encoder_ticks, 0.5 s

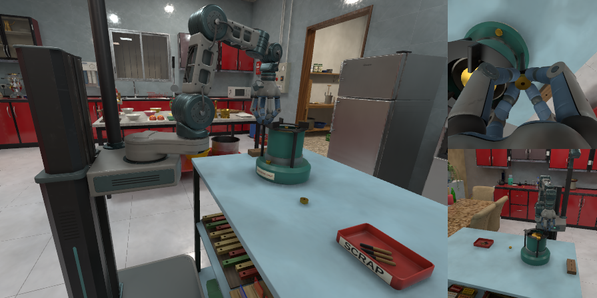R joints 22 -37 5 103 0 72 -61, 543 28 234, 0 0 -100, 23 97 0, 19, tips 0 -18 157, 19 0 157, 0 20 156, -18 0 157. Torso joints 578. Base. Camera 72 -758 374, 33 90 -29, 94 -34 2
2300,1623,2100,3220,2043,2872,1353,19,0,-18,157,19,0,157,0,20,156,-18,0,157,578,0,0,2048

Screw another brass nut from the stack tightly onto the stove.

2203,1758,2064,3261,2049,2865,2046,4,0,1,147,-8,0,140,0,-7,140,10,0,139,578,0,0,2048
